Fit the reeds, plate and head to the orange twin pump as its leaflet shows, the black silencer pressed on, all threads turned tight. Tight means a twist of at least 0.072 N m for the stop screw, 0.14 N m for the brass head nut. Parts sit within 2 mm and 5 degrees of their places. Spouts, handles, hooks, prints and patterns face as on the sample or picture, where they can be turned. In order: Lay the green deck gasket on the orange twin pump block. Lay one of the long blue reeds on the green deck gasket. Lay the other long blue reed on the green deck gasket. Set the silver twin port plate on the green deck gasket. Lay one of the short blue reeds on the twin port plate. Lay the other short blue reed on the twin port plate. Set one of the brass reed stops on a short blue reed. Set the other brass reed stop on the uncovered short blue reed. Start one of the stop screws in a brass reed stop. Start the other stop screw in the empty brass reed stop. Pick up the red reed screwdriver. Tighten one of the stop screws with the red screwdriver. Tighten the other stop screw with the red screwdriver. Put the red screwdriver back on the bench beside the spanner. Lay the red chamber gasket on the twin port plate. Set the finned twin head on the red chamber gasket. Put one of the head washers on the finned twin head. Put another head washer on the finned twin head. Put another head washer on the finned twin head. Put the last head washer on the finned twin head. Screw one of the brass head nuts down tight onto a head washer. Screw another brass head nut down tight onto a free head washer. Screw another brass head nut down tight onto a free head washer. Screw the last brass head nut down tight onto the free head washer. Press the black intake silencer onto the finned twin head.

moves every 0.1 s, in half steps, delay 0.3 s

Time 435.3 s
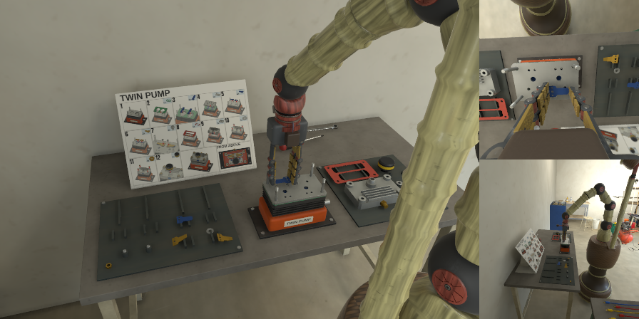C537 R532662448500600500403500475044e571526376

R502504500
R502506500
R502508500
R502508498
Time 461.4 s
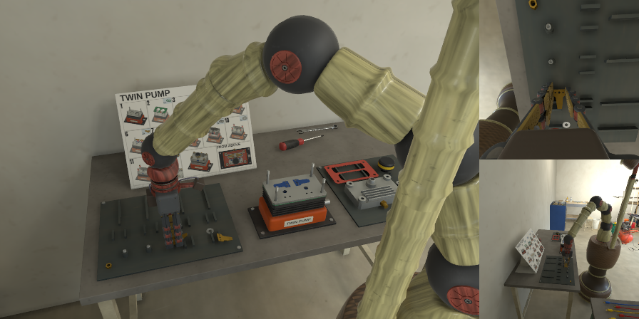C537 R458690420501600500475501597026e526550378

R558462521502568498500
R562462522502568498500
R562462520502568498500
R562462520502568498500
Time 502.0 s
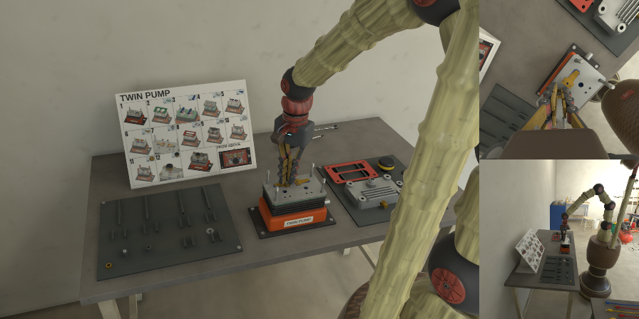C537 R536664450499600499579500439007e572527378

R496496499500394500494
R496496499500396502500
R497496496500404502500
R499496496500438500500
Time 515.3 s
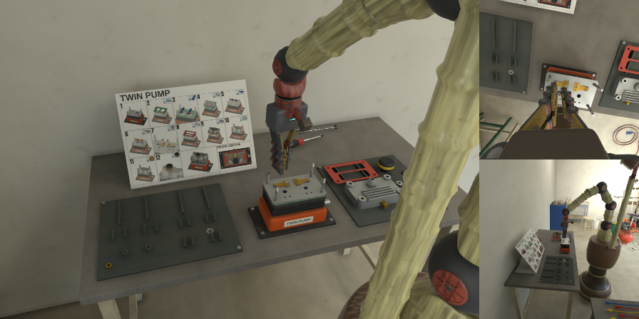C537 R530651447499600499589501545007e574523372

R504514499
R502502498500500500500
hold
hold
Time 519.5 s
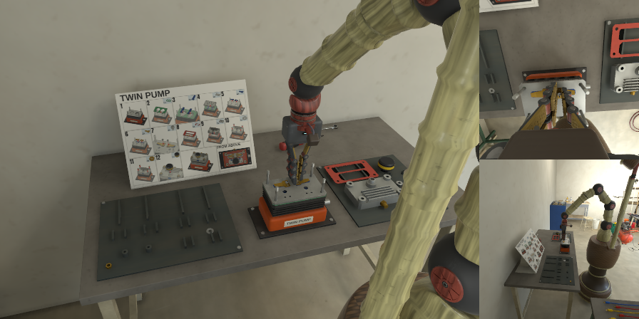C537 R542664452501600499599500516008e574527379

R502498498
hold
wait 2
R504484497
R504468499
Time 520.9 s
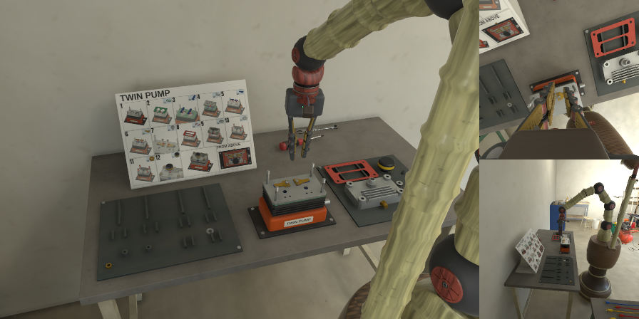C537 R543650464500600499600500494023e576525379

R512534593502540500500
R512536595502540502500
R510536598502540502500
R510536598504540499500
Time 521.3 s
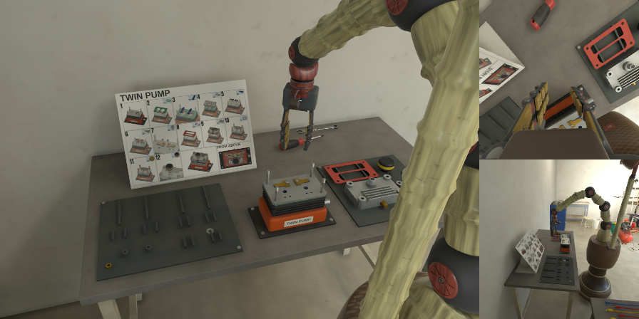C537 R545658486500600498593499464050e573535397

R512536595504540499500
R510536596502540502500
R510534596502540502500
R512536595504540499500
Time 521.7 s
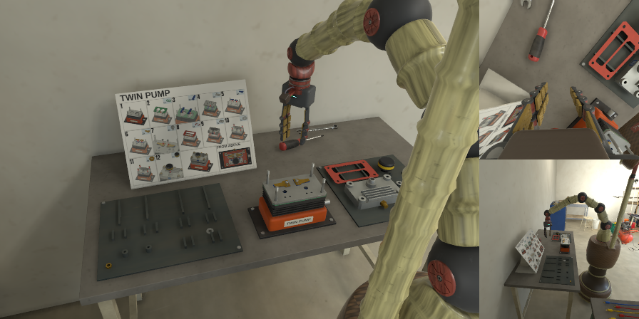C537 R547667507500600499579499438050e571548414

R510536584504536499500
R507536568502530502500
R505530542502518502500
R503524516
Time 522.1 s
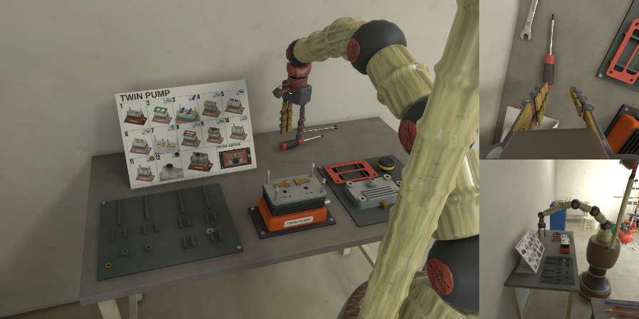C537 R549675528500600499557499418050e571566430

R500512502
hold
hold
R504508497
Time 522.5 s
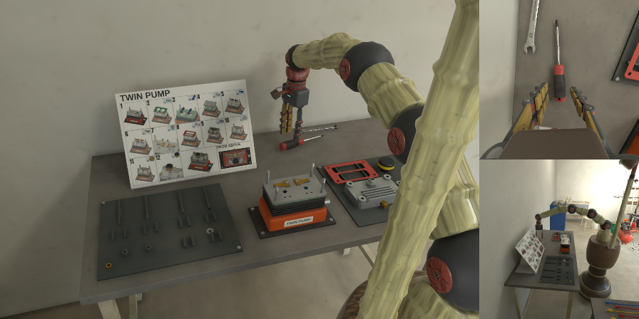C537 R550682536499600499548499412050e571580437

R505516495
R505522495
R502522498
R502522498
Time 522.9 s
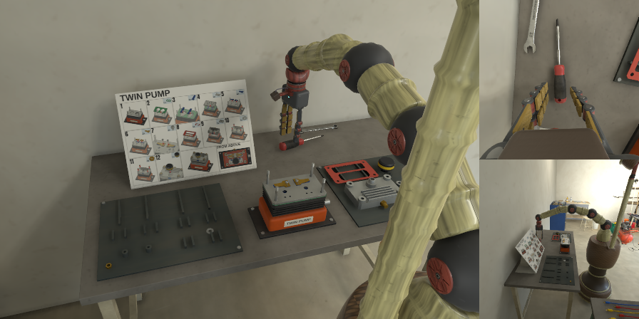C537 R550683536499600499548500412050e571580437

R502522498
R502518498
R502516498
R502508498
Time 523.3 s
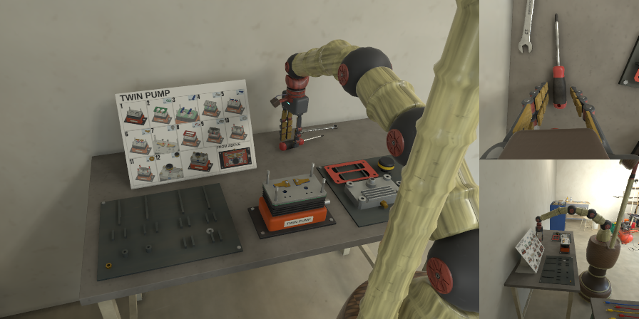C537 R550688536499600499548500412050e571583438

hold
hold
R503496495500500500472
hold
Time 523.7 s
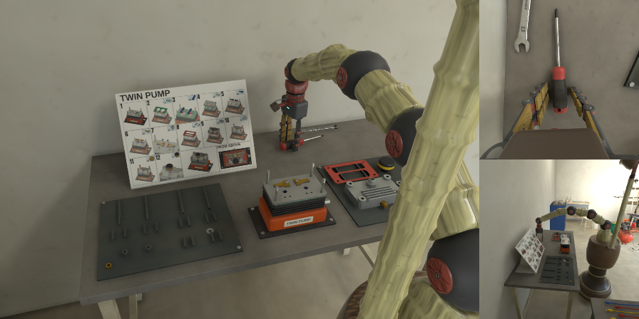C537 R550692536499600499548500412050e571585439

R502496498
hold
hold
hold
hold
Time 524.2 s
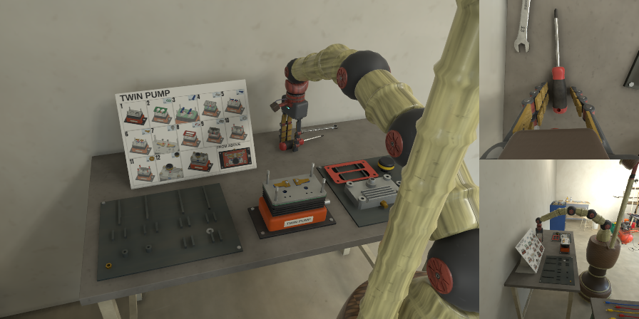C537 R550692536500600499548500412050e571585439

hold
hold
hold
hold
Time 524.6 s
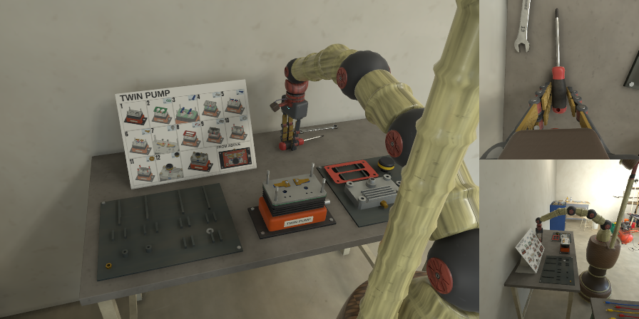C537 R550692536500600499548500412033e570585439

hold
hold
hold
hold
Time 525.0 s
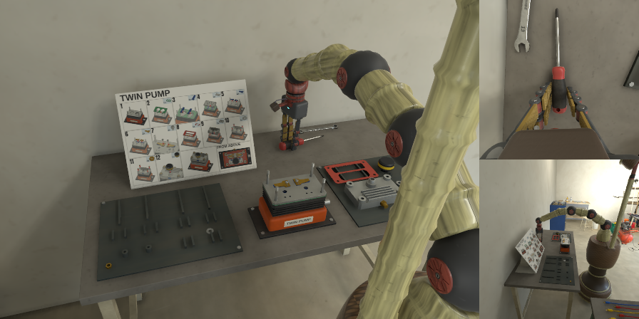C537 R550692536500600499548500412032e570585439

hold
R503484495
R503468491500500502500
R501446480499502508500
R500430464495502517500
R499422445490504526500
R499422431488504535500
R498422425486504537500
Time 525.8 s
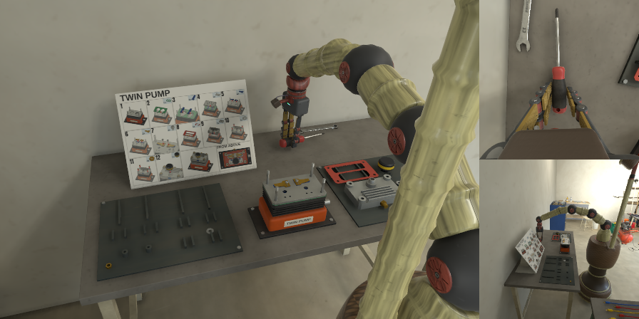C537 R550687534497600499547501412032e572579437

R497424423484504537500
R495424422484504539500
R497424423484504539500
R497422423484502537500
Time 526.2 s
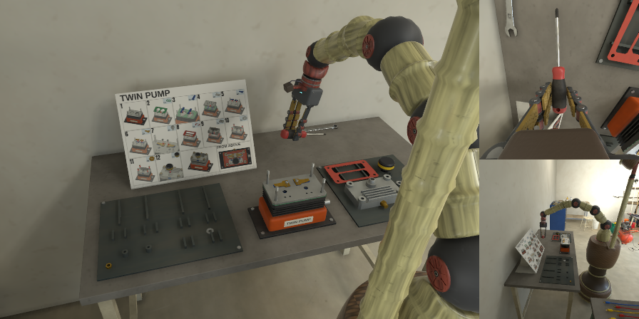C537 R549671521475596493544505410032e580563429

R497422421484502537500
R497422423482502537500
R497422423482502537500
R495422424482502537500
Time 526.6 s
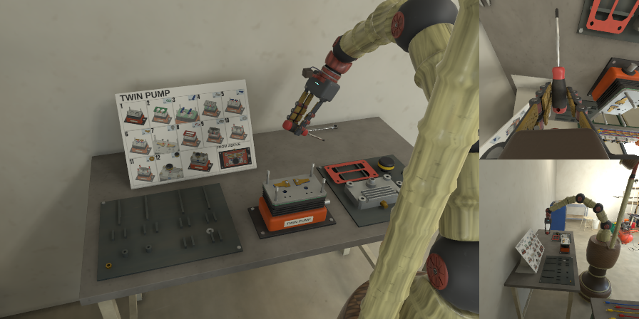C537 R548657507452586486540507409032e588551419

R497422423482502539500
R497422423484500539500
R497422423484500537500
R497422421482500537500
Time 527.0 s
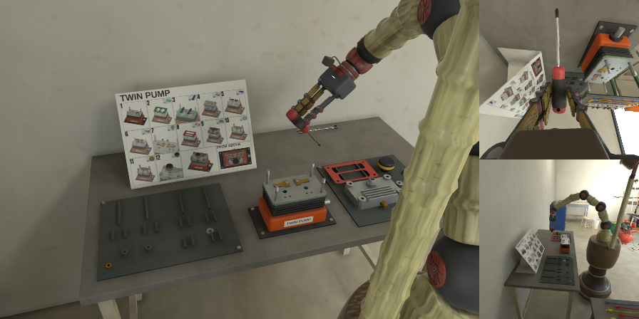C537 R547639488428566478535507407032e594543411

R497428419482500537500
R495450412482500539500
R496476405482498539500
R497512421484498535500
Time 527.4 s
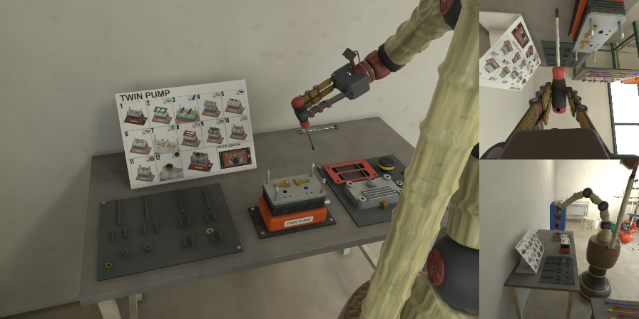C537 R546623472413541473532506405032e598537403

R499538447486498527500
R500542474490498516500
R500530490
R501514492
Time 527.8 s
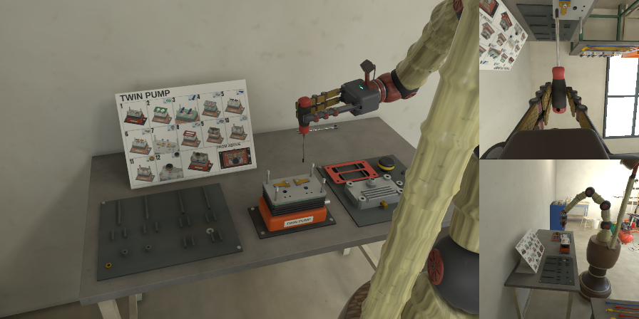C537 R545617456406516471530504405032e600536399

hold
hold
hold
hold
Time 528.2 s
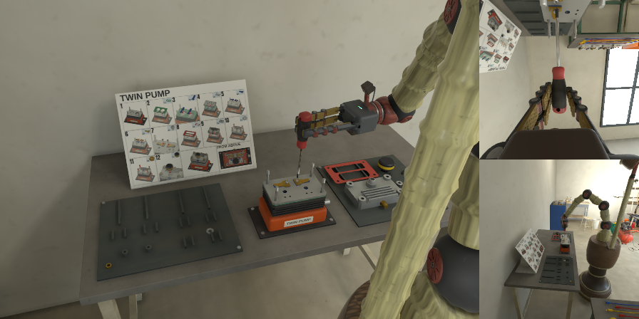C537 R545625451405504470531501405032e601542404

hold
R500496500
R500498500
hold
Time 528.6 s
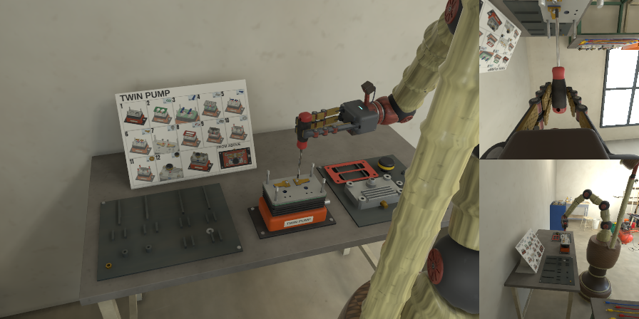C537 R545625451405505470531501405032e601542404

hold
hold
R500498498
R500502500
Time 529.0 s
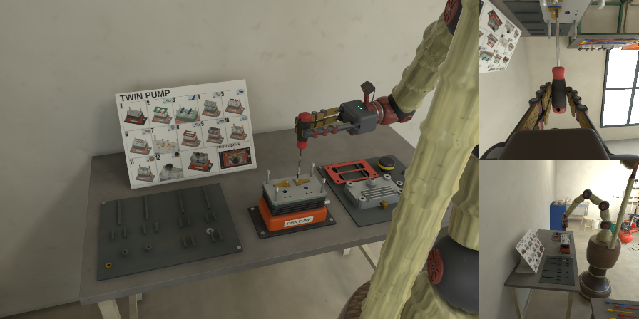C537 R545626451405505470531501405032e601542405

R500506500
R500506500
R500506498
R502504498
R502504498
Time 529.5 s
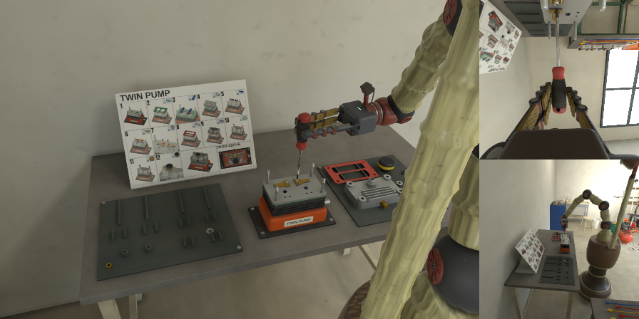C537 R544627451405505469531501405032e601543405

R502502498
R500502498
R500496498
hold
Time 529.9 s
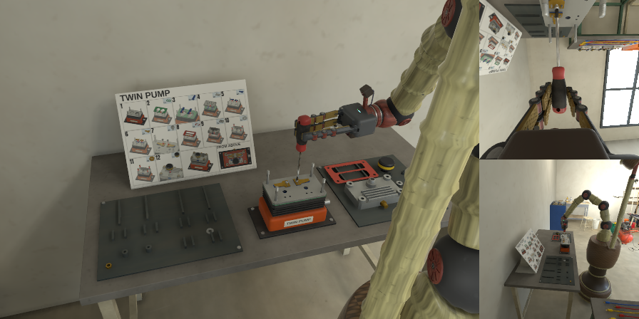C537 R545628451405505470531501405032e601543406

hold
hold
hold
hold
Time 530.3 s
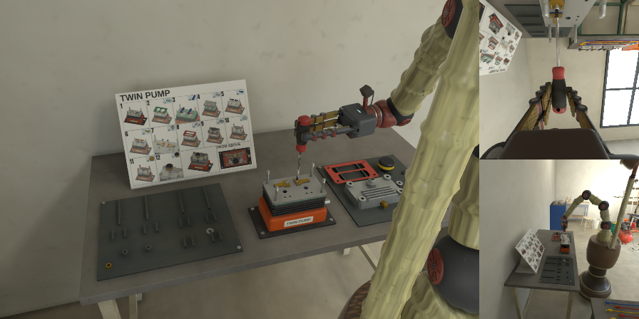C537 R545628451405505470531501405032e601544406

R502498498504500489507
R502498498509500478500
R502498498511500470500
R502498500514500465500
R502496502516500463500
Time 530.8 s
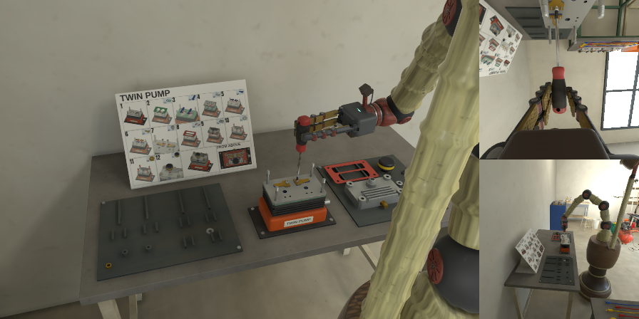C537 R544628451405509470531501405032e601543405

R502496500514500463500
R500496500512500465500
R500494500513502469500
R502496500509502482500
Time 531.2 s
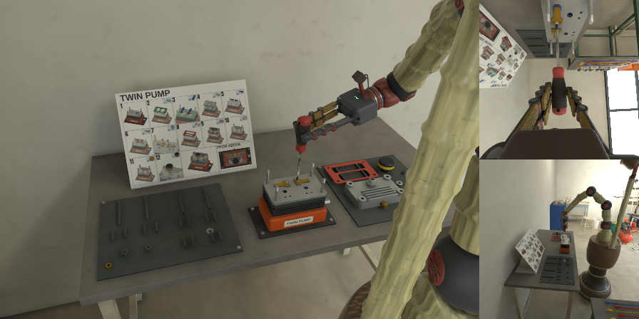C537 R544628451411535471531501405033e598534395

R502496500505500495500
hold
hold
R502496498508500488500
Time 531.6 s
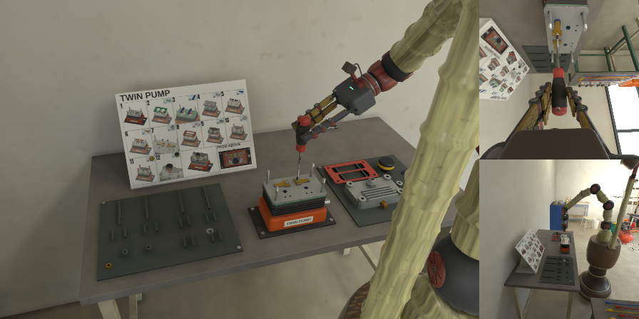C537 R544627451419552474531501405033e595527386

R502496498511500478500
R497496496513500469500
R498496498513502467500
R500496498512502465500
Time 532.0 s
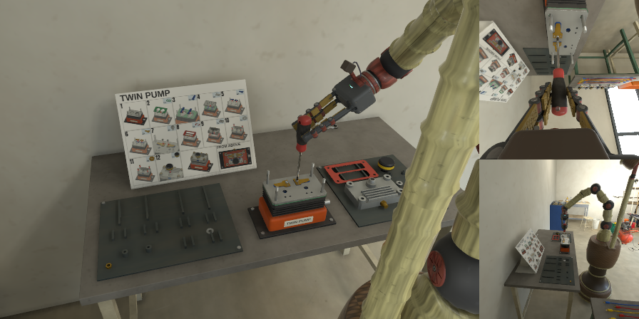C537 R544627452421555474531500405033e595526385

R500494498513500467500
R500494498515500467500
R500494500513500469500
R500494500509500482500
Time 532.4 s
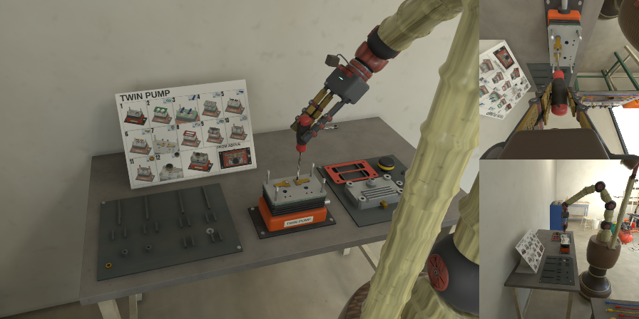C537 R544627451437575479531500405033e591521375

hold
hold
R504496499507500491500
R500496498511500478500
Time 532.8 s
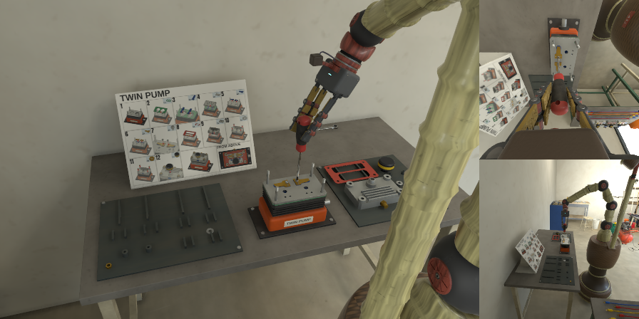C537 R543627451454587485531500405033e588519369

R495496497513500471500
R497496496513502467500
R500496498513502467500
R500496498513500467500
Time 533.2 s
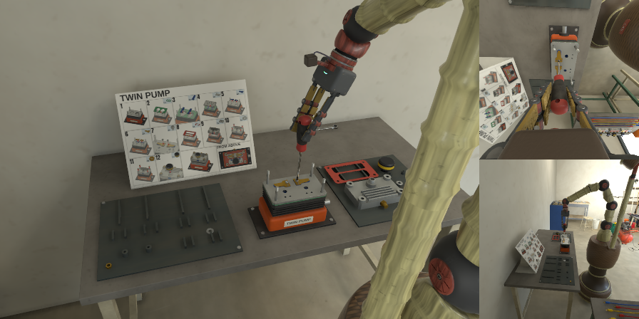C537 R543627451464592488532500405033e587518367

R500494500515500467500
R500494500513500469500
R500494498509500482500
R502496498505500493500
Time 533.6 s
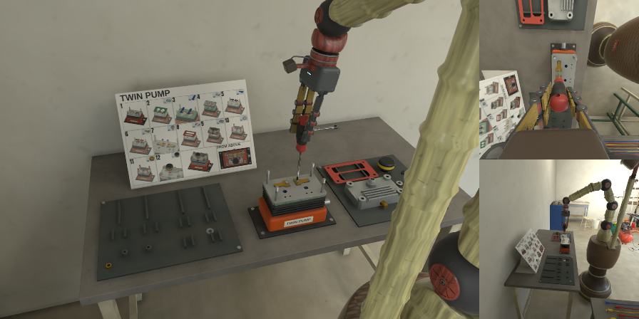C537 R542627451488599496531500405033e583517363

hold
hold
R502496500502510502500
R500496498502524502500
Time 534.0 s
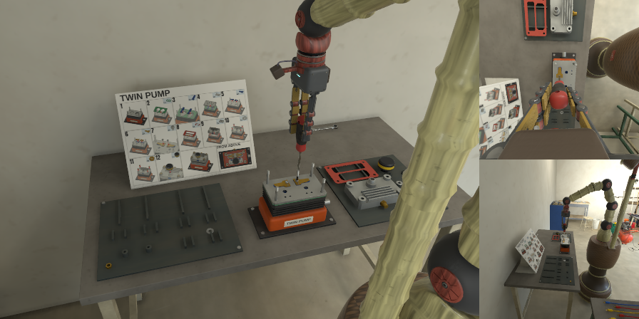C537 R542627451500600500531500405032e581516362

R500498498502540502500
R500498498502554502500
R502498500500564502500
R502498500500568502500
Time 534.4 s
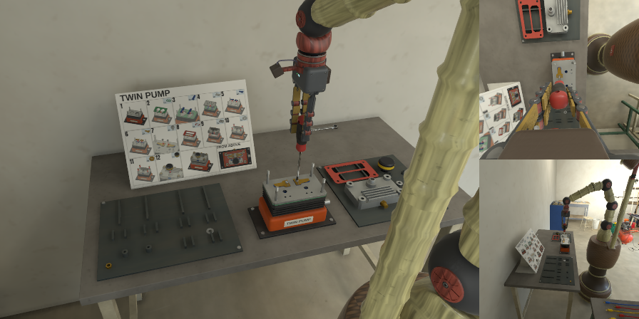C537 R542627451500600500519501402032e581516362

R502498500500568502500
R502498500500566502490
R502498500500562502500
R502498500500556502500
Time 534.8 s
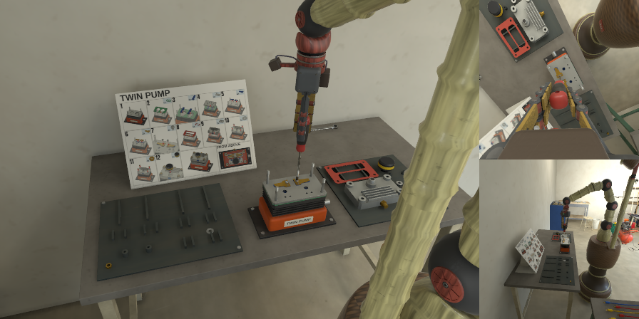C537 R542627451500600501478501403032e581516362

R504498499500548502500
R504498499500540502500
R502498498500524502500
R502498498
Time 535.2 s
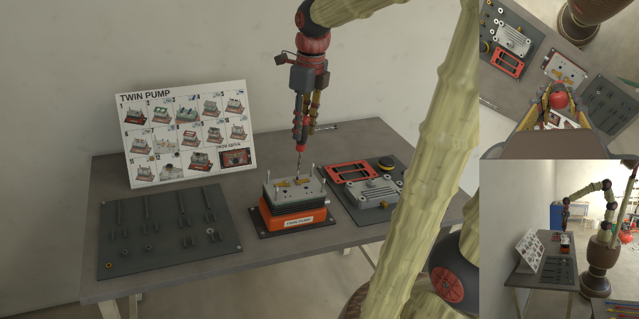C537 R542627451500600501436501423032e581517362

hold
hold
R502494500500494502500
R500490500500482502500
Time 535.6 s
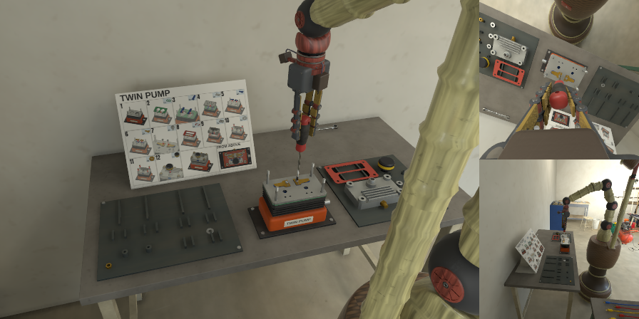C537 R542627451500600501423501436032e581517362

R500490498500446502500
R499494494502406500500
R499498492502388498500
R499498492500384498500
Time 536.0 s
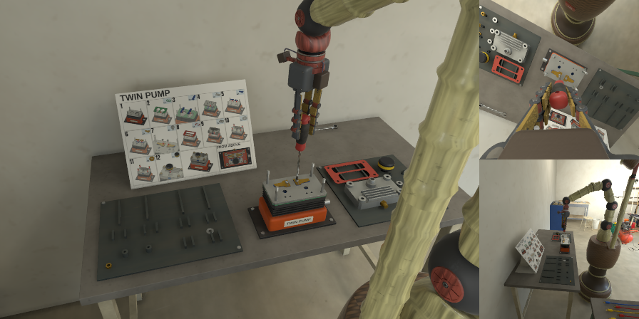C537 R542626452500600501430500428032e581517362

R499496494500384498500
R501496494500384500500
R503496491500382500500
R505496491500382500500
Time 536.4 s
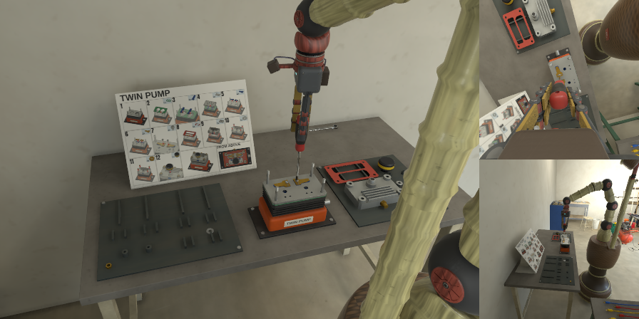C537 R541626451500600501506501400032e581516361

R505496493500384498500
R507498495502384498500
R507498495502382498500
R507496495500382498500
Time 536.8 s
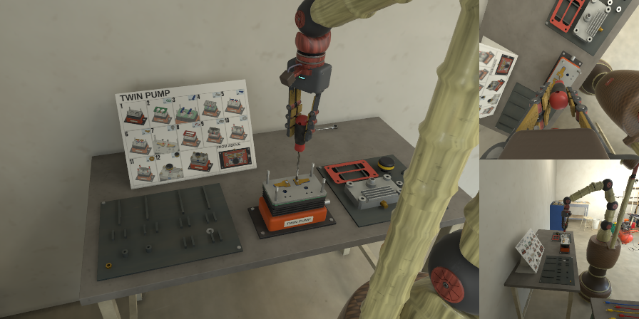C537 R541626450499600501574501433032e581516360

R508494497500382498500
R510496498500382498500
R510496500502384500500
R508496501502384500500
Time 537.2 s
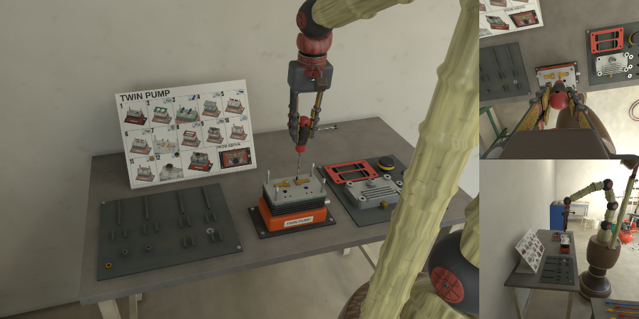C537 R542626449500600501597500525032e582516360

R506496501502382498500
R507498503502382498500
R505498503500382498500
R505496503500382498500
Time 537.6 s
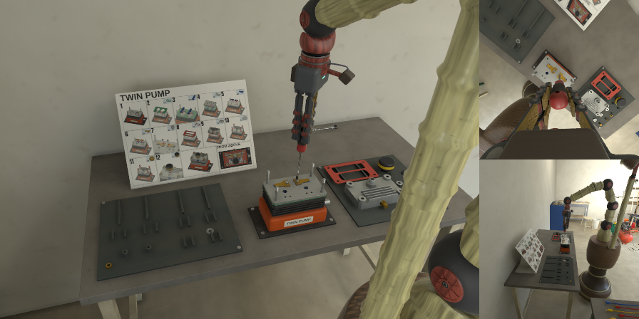C537 R543626449499600501543499590032e582516359

R503494506502384498500
R501494504502392500500
R502496502502432500500
R502496500500474500500
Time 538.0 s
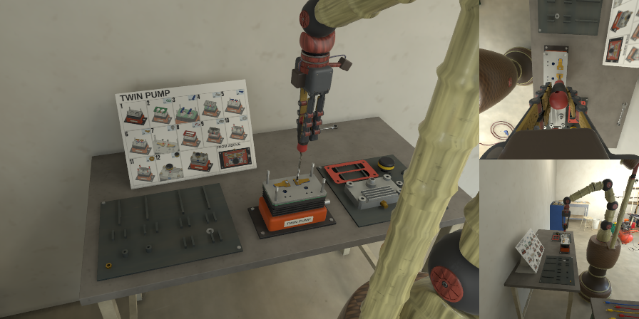C537 R544626450500600501457499590032e582516360

hold
hold
R504498497
hold
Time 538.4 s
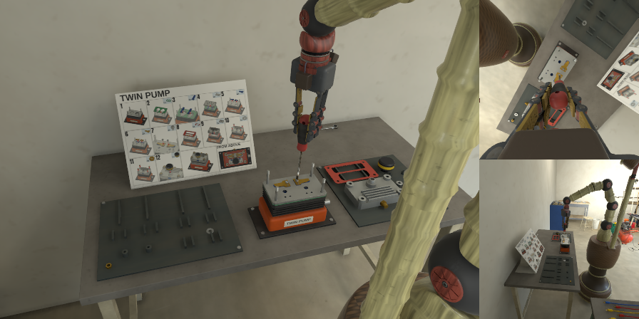C537 R544626451500600501424499565032e582516361

hold
R505496495
hold
hold
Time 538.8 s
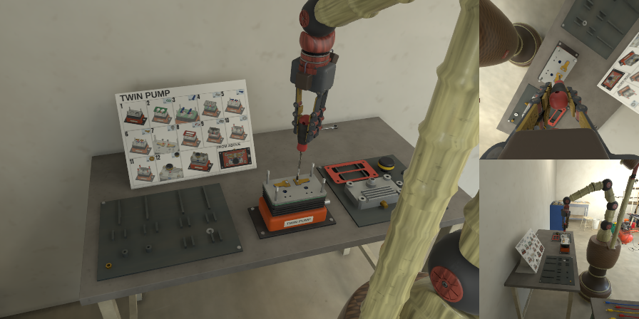C537 R544626451500600501424499565032e582516361

hold
hold
R502500500
R502502500500508500500
R501502496500548500500
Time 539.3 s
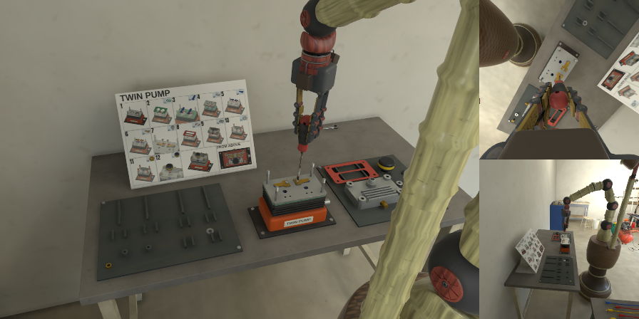C537 R544626451500600501424499566032e582516360

R501500492500592500500
R501500492500614502500
R499500494500618502500
R497500496498618502500
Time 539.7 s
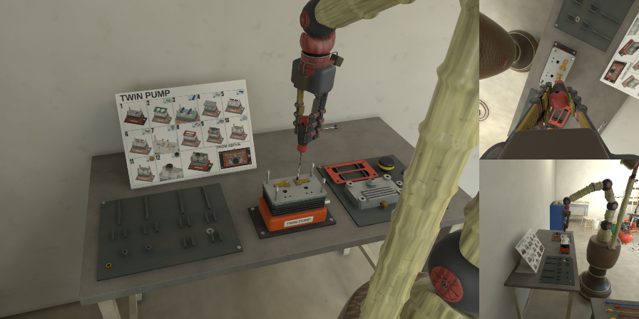C537 R544627451500600501435499576032e582516361

R497500496501618504500
R497500496501618504500
R500500498501618504500
R498500500501618504500
